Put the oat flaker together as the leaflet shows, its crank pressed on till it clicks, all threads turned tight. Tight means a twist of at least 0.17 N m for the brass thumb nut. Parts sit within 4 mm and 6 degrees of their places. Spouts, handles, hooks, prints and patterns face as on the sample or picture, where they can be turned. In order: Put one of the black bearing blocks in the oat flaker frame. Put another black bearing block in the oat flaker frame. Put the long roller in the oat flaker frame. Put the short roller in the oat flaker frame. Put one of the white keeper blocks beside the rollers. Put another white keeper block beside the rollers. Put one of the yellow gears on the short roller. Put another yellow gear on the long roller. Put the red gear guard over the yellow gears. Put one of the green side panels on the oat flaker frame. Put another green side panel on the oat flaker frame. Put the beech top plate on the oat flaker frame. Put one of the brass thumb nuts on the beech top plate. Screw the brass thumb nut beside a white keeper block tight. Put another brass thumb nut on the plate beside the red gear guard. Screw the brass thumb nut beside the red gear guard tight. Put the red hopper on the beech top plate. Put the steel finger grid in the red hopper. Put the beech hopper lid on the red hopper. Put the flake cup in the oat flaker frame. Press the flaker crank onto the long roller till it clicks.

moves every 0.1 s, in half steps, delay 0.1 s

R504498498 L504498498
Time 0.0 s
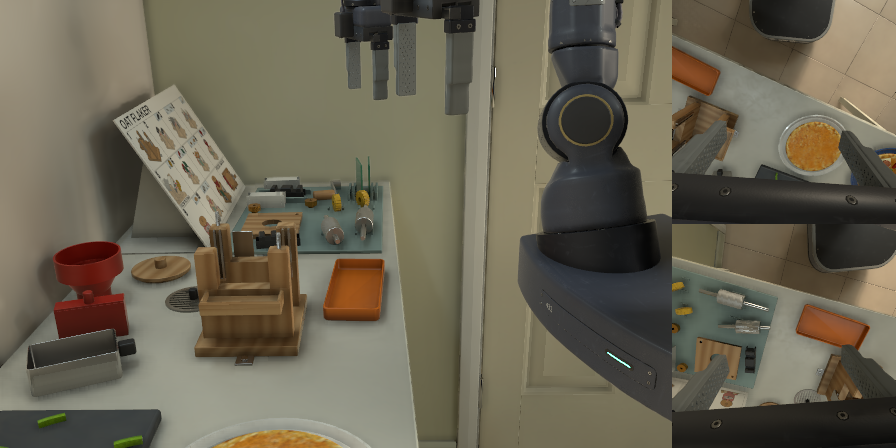C521 R510549522500600500530500405110e586477515 L522536421500600500530500405110e591476385

B503497495
B510488482
B520476464
B528464448
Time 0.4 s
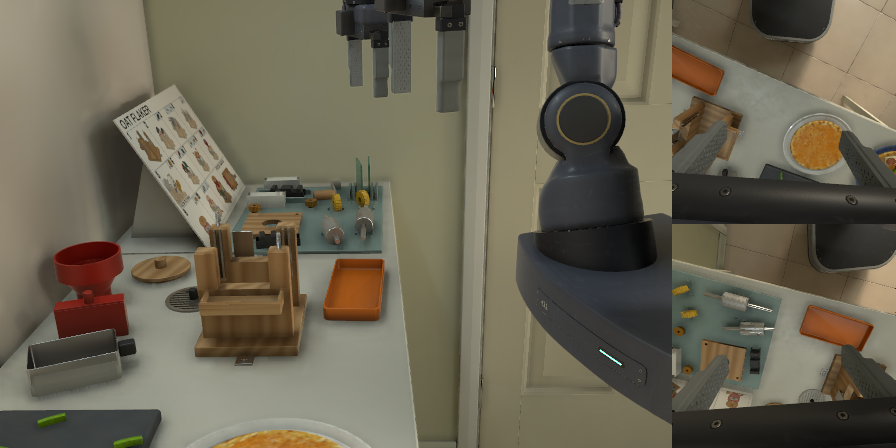C521 R510549529500600500525500403110e585477519 L517535428500600500525500403110e584476389

L494502507 B534456437
B536452431
B535453432
B532458438
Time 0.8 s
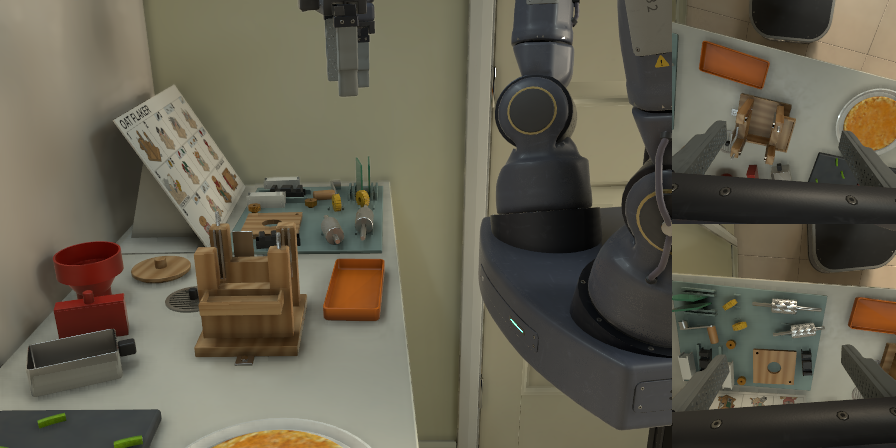C521 R507549562500600500507500400110e580477537 L495536462500600500507500400110e555476410

B527466449
B519477465
B509489483
hold
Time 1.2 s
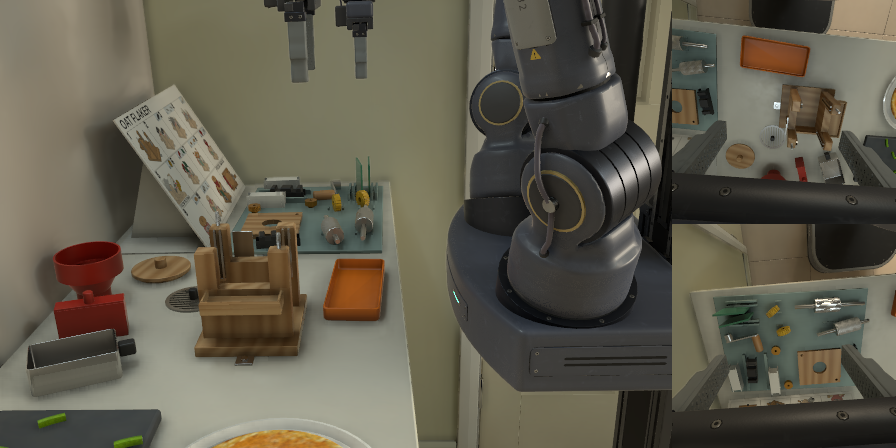C521 R509549581500600499496499400110e580477547 L487536483500600499496499400110e541476424

hold
hold
hold
hold
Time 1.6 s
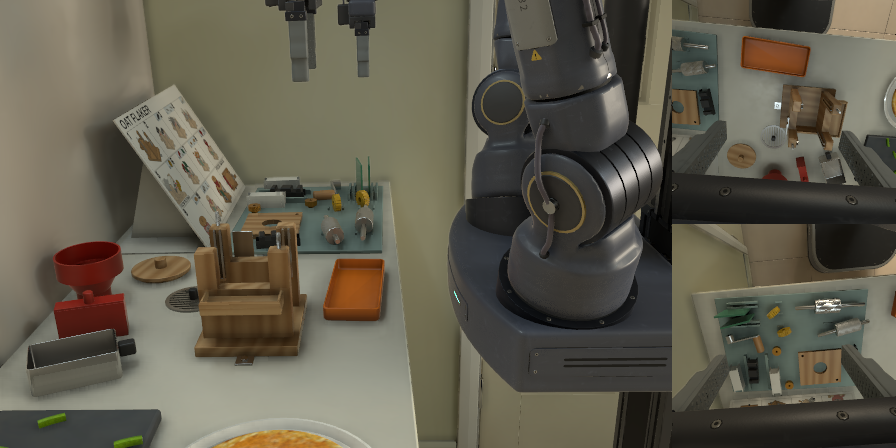C521 R510549580500600500496500400110e580477548 L488536482500600500496500400110e540476424

hold
R503498497
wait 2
E507500
E529500
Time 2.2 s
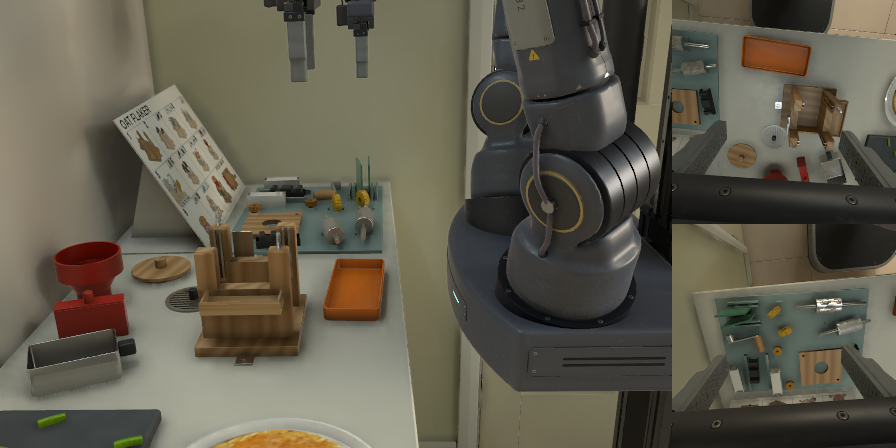C521 R510549580500600500496500400110e579477548 L487536482500600500496500400110e540476424

E561501
E588501
E599502
E588501
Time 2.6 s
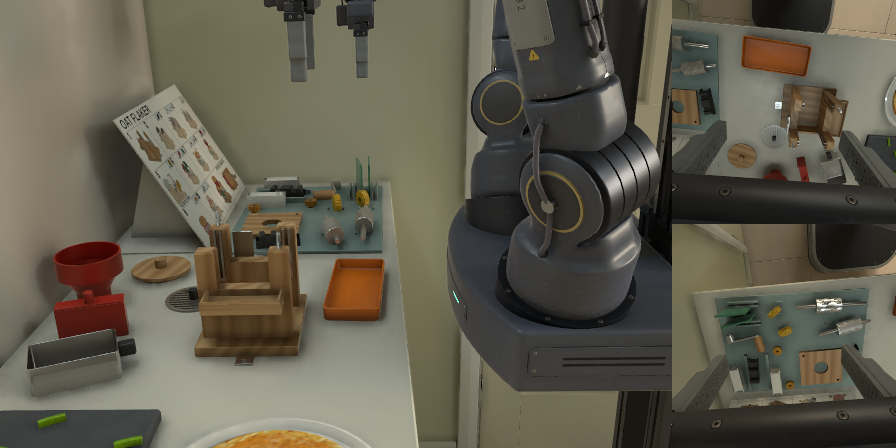C521 R510549580500600500496500400110e579477548 L487536482500600500496500400110e540476424

E559501
hold
hold
hold
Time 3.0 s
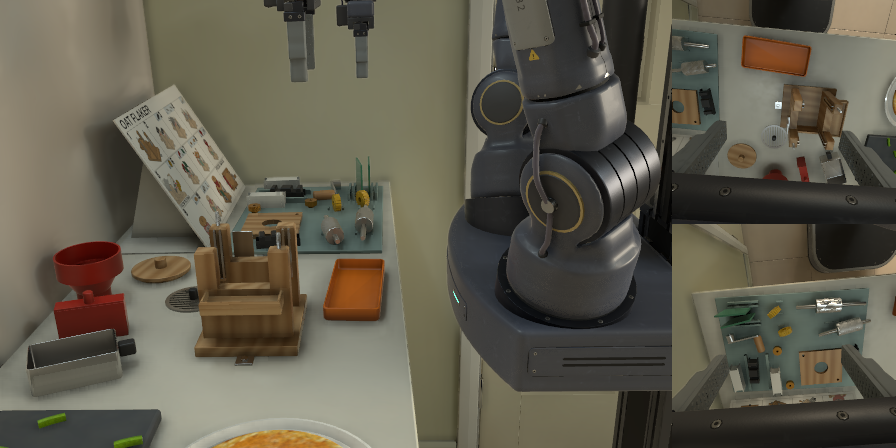C521 R510549580500600500496500400110e579477548 L487536482500600500496500400110e540476424

hold
hold
hold
R488500495 L503500485
R469506491 L504500466
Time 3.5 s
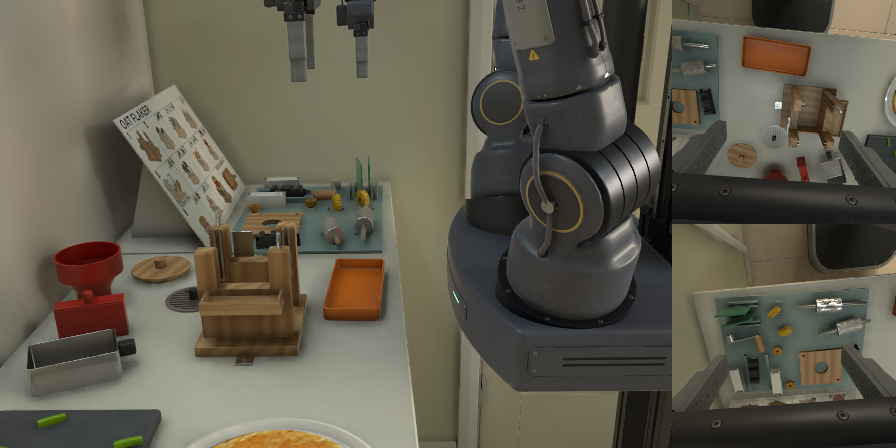C521 R509549580500600500496500400110e579477548 L488536481500600500496500400110e541476423

R443518479500498500500 L505500437
R427530462500496500460 L504502415
R420544447500494500460 L506504396
R424552440500492502460 L506504389
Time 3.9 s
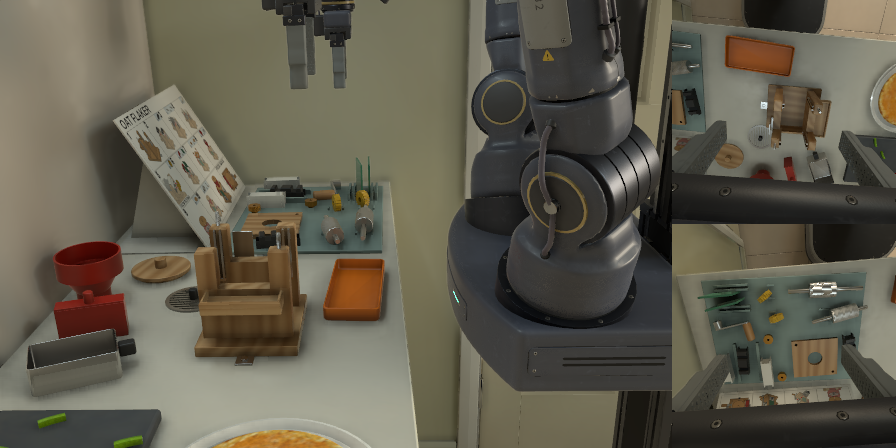C521 R495555574501600500499500400110e568478554 L488536465500600500496500400110e547475413

R432560432500492502500 L508504387
R440564430500494502460 L508506389
R445568427500494500460 L506506389
R452572427500492500467 L506508389
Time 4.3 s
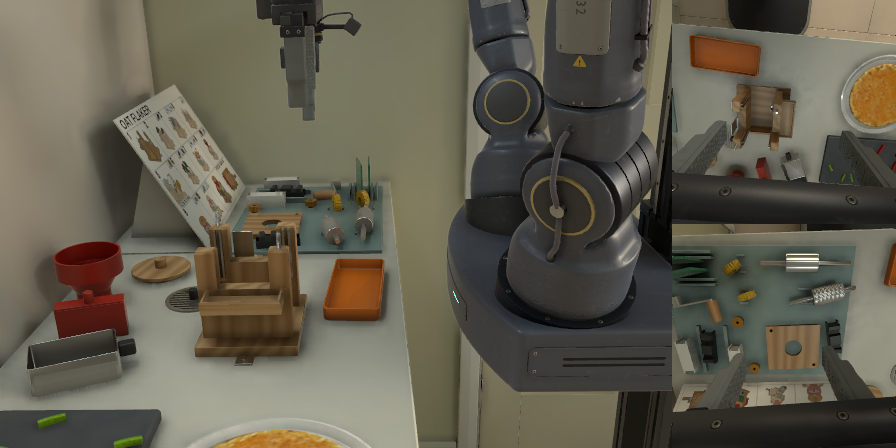C521 R481569560501600500503500400066e554481559 L489538442500600500496500400110e556476401

R458574428500492502500 L507508391
R463578431500494502500 L509508391
R468582434500494502500 L507508391
R472586437500494500500 L507510391
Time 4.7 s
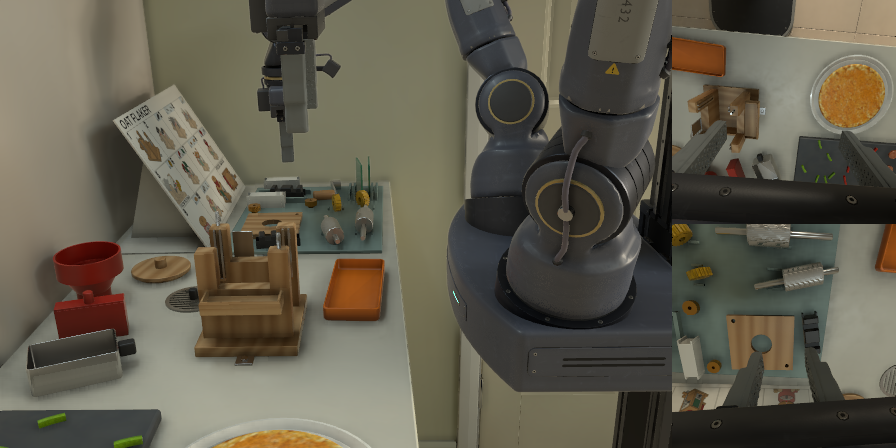C521 R473586545501600501509500400040e538486559 L490540420500600500496500400110e564478394

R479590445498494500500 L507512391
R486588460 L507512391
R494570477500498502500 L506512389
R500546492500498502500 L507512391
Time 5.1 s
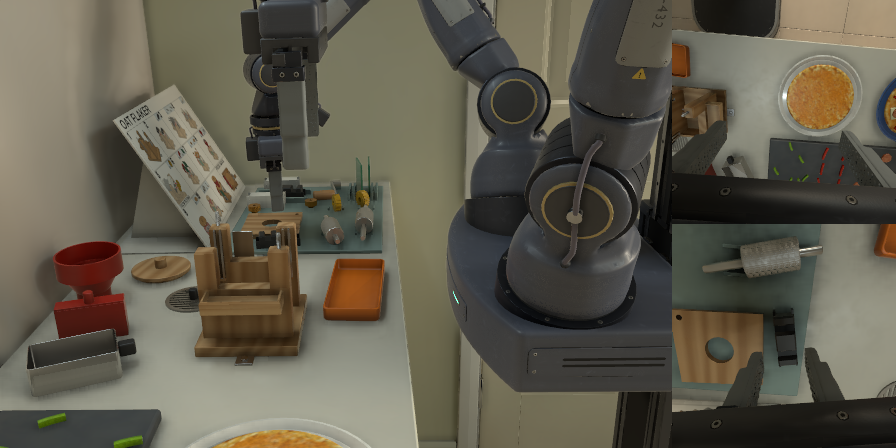C521 R469603536501600500511500401040e524493557 L491542397500600500496500400110e569479392

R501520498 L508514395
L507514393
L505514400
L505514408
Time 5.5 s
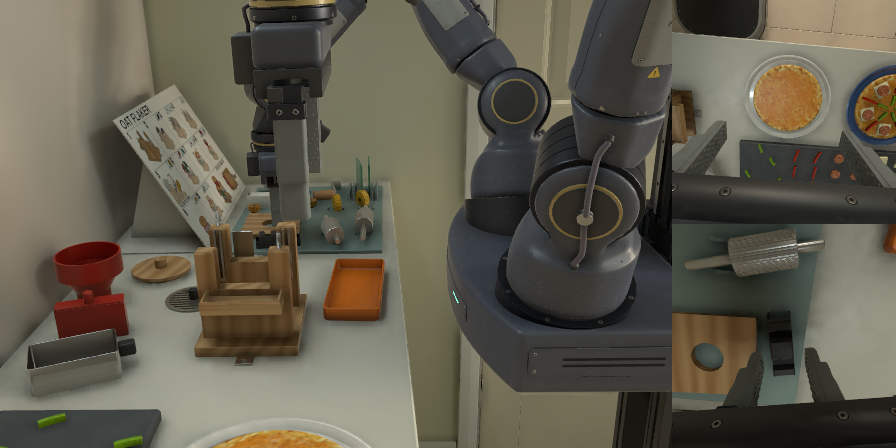C521 R469606536500600500512500401040e523494557 L492546375500600501496501400110e568478394

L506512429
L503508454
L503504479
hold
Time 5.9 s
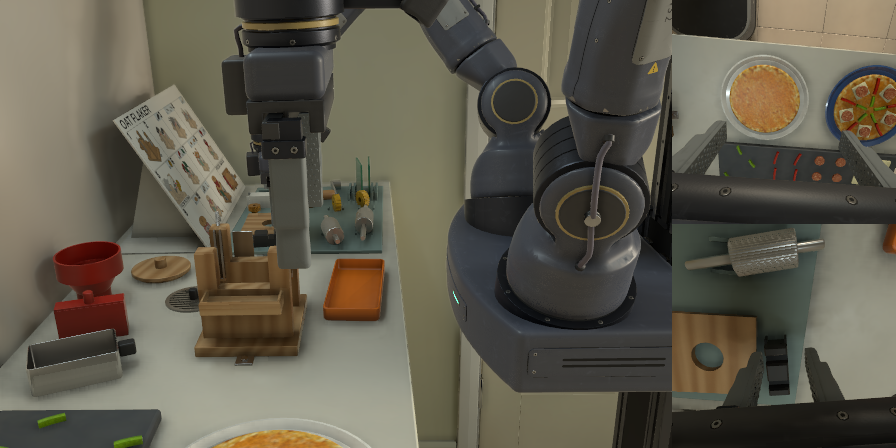C521 R469606536500600500512500401040e523494557 L493548364500600500496500400110e564478395

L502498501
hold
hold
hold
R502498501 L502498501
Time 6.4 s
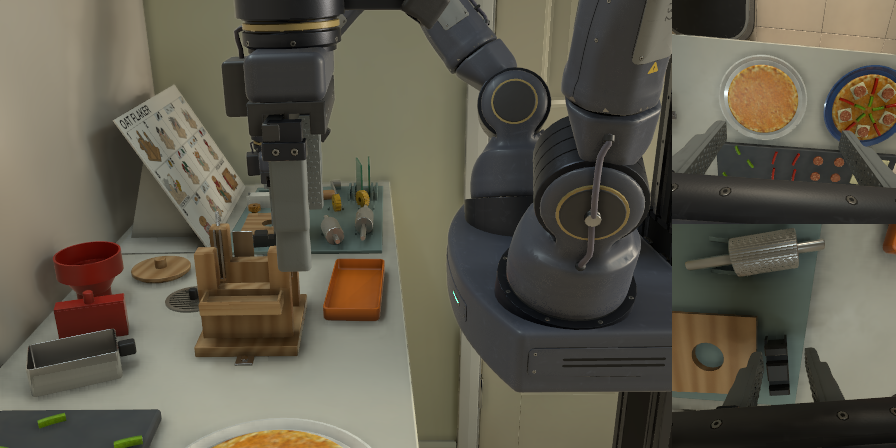C521 R469606536500600500512500401040e523494557 L493548364500600500496500400110e564478395

hold
hold
L502498501
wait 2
R494494501
R482488504500502500500
R466486506500504500500
R457490508500504500500
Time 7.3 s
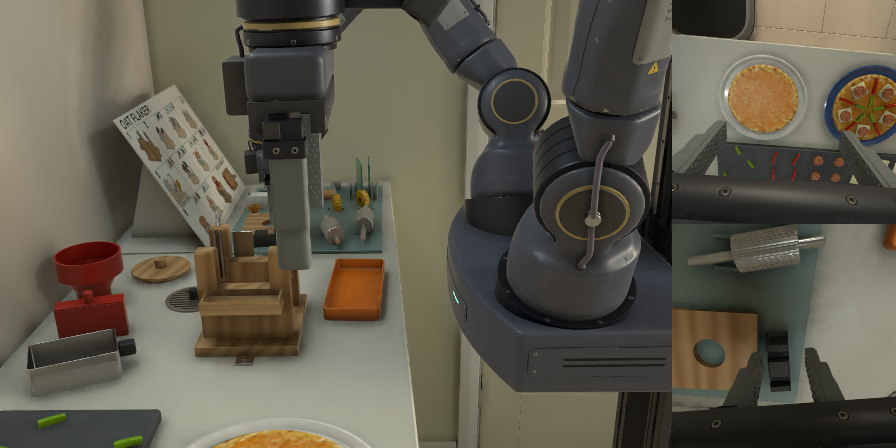C521 R467605537500600500511500401040e522495557 L493548364500600500496500400110e564478395

R468502506
R488514503
R500512502
hold
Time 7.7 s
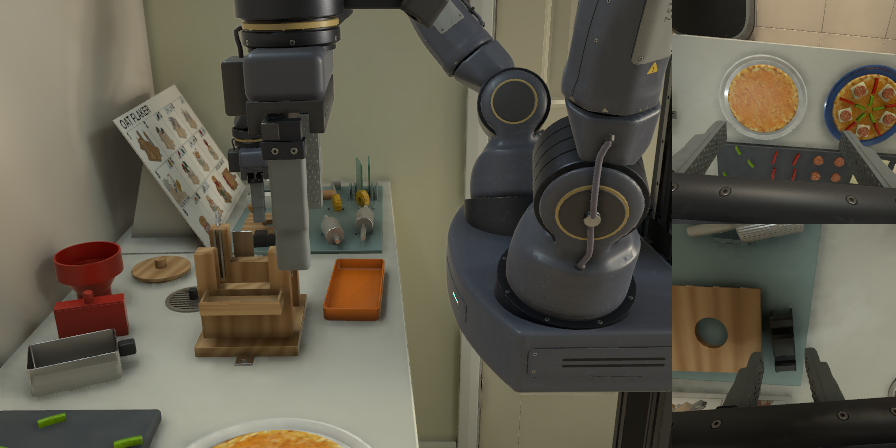C521 R461606537500600500510500400040e518497557 L493548364500600500496500400110e564478395

hold
R502506500
R502514500
R502528501
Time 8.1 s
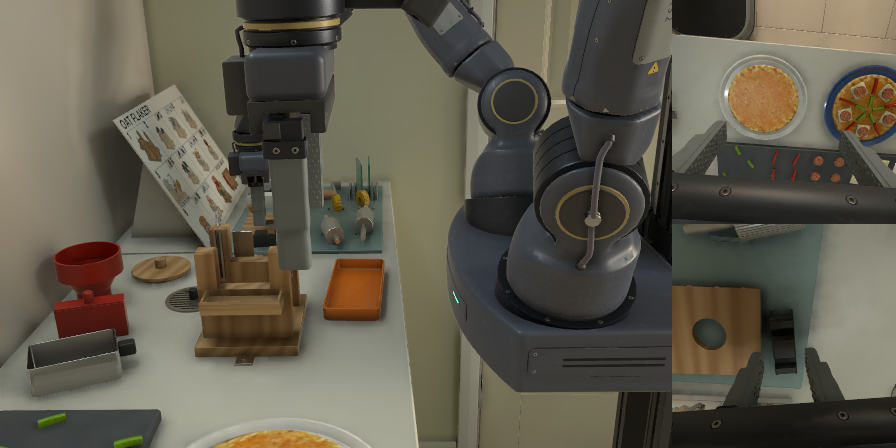C521 R461607537500600500510500400040e518498557 L493548364500600500496500400110e564478395

R500534502
R502532501e483520506
R502522500
R502514500
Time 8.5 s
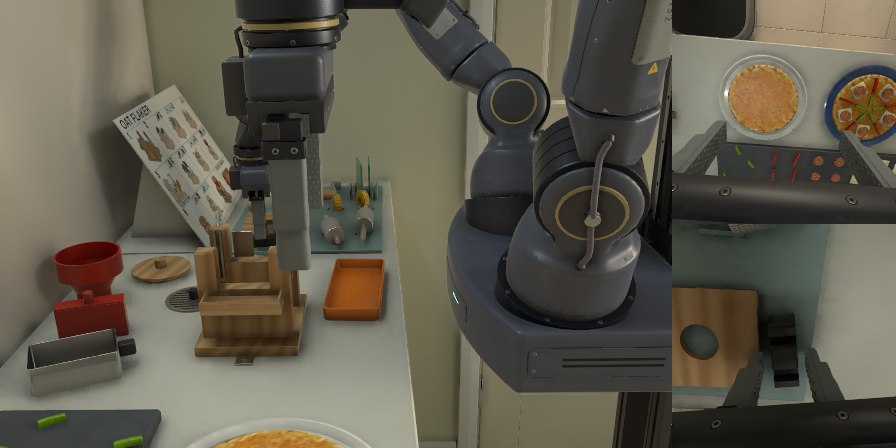C521 R461614537500600500510500400040e515501558 L493548364500600500496500400110e564478395

R500508502
hold
hold
R502498500500502500482
hold
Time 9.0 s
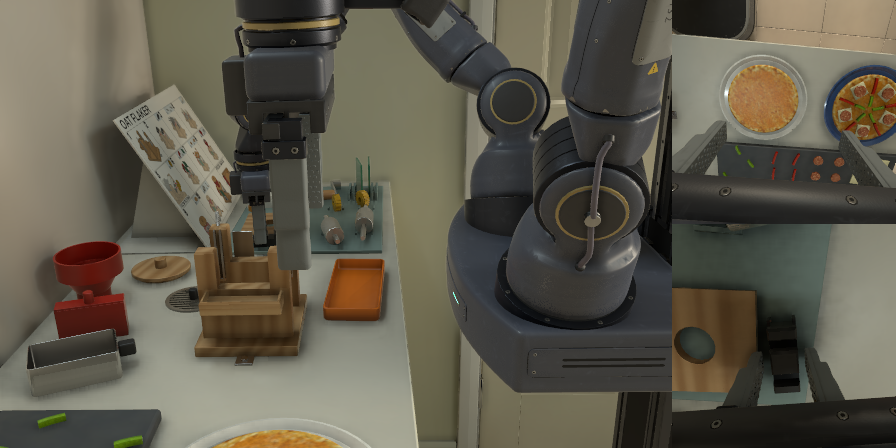C521 R461615538500600500510500400040e514502558 L493548364500600500496500400110e564478395

hold
hold
hold
hold
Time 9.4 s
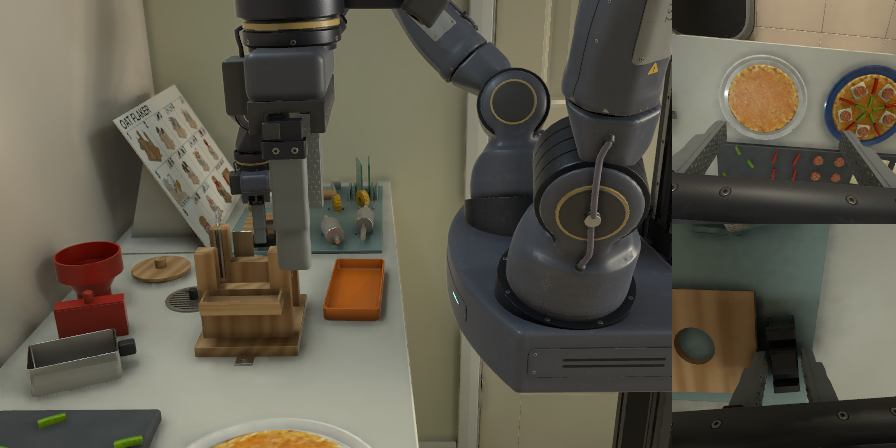C521 R461615537500600500509500400026e514502558 L493548364500600500496500400110e564478395

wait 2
R502494501 L502494501
R502482501e500482502 L502480501e498482500
R502466500e499466502 L504464501e498464500
R502454500e498456500 L504456499e496452501
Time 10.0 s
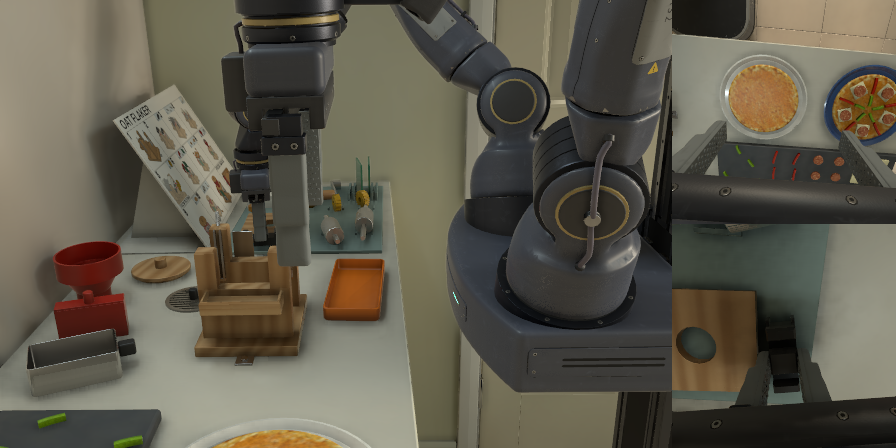C521 R461612538500600500509500400025e514498558 L493545365500600500496500400110e565475395

R502458500e498458500 L502460500e496456501
R502470501e498470500 L502470501e496470501
L502486501
hold
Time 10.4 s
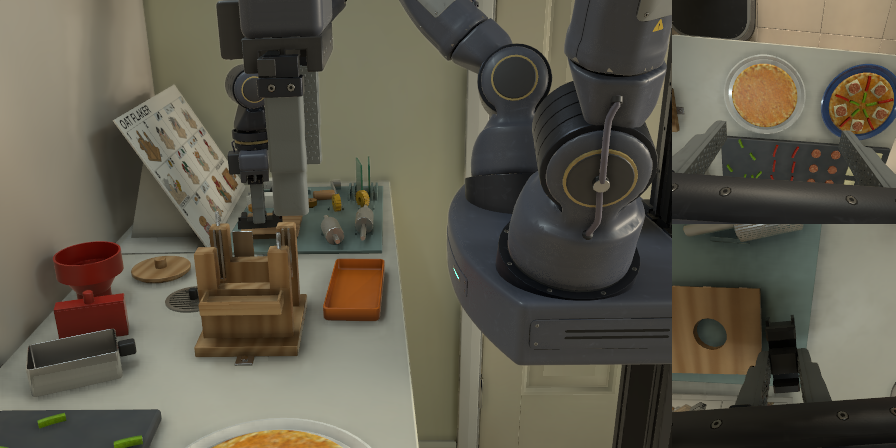C521 R461605538500600500509500400025e514492558 L493538365500600500496500400110e564468395

hold
hold
hold
R502494500
R502488500
